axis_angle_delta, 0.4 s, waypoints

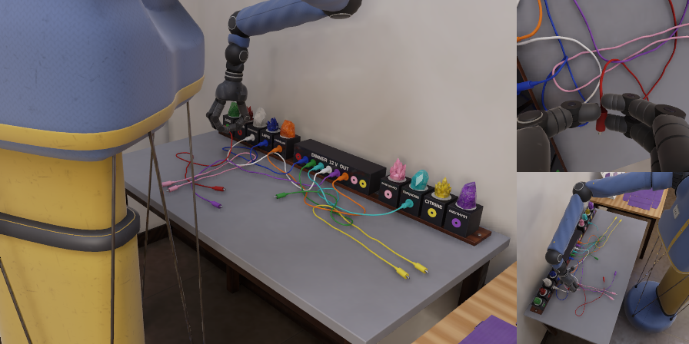R 758 18 104, -12 8 -99, -69 71 14, 2, tips 0 -14 158, 15 7 160, -15 13 160. Base. Camera -837 -649 723, 86 30 -41, 34 -94 2

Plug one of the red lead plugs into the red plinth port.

position: 4.7 1.7 0.0; rotation: 0.04 0.02 -1.00 35.6; gripper: 0.0; thumb: 0.0 2.1 -1.4; index: 0.0 -1.9 -1.2; middle: 0.0 -1.9 -1.1
base: 0.0 0.0 0.0
